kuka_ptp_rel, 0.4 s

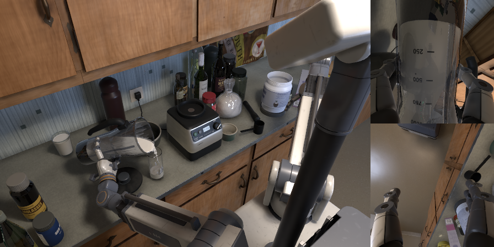R joints 58 113 70 0 -113 -76, 292 -552 234, 0 0 -100, 95 31 0, 126, tips 0 -75 146, 12 74 147, -12 74 147. L joints 20 71 26 -60 50 -98, 672 221 178, 92 -37 15, 4 45 89, 101, tips 0 54 147, 12 -64 146, -12 -64 146. Torso joints 692. Camera -188 416 944, 64 -45 -62, -58 -81 -2

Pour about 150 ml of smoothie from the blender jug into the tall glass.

L: PTP_REL {A1 0.03, A2 0.11, A3 -1.1, A4 -0.26, A5 -0.10, A6 0.07}
L: GRIP(85.7)
